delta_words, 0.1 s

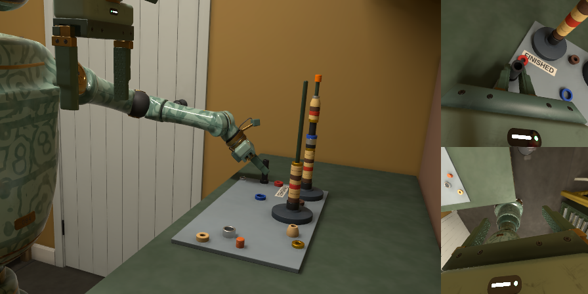R -159 68 534, 0 100 0, -28 0 -96, 110. L 165 371 1254, 73 68 -2, -3 0 -100, 18. Base. Camera 428, 1 24 97, 100 -6 0

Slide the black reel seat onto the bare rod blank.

R right 0 L left 1 up 10 near 4 close 9 B500500500
